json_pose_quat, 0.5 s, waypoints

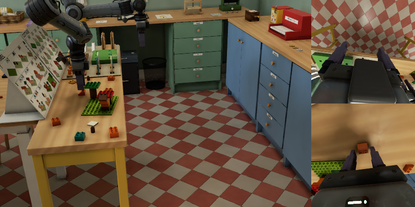R 185 -237 805, 0 0 -100, 1 100 0, 43. L 495 171 894, 0 0 -100, 0 -100 0, 94. Base. Camera 416 -1845 1389, 6 91 -40, 100 -9 -4
{"right": {"position": [0.185, -0.237, 0.805], "rotation": [0.000, -0.007, -1.000, 0.002], "gripper": 0.043}, "left": {"position": [0.495, 0.171, 0.894], "rotation": [0.000, -1.000, 0.000, 0.000], "gripper": 0.094}, "base": [0.000, 0.000, 0.000]}

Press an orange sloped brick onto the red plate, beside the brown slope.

{"right": {"position": [0.185, -0.237, 0.786], "rotation": [0.000, -0.015, -1.000, 0.002]}}
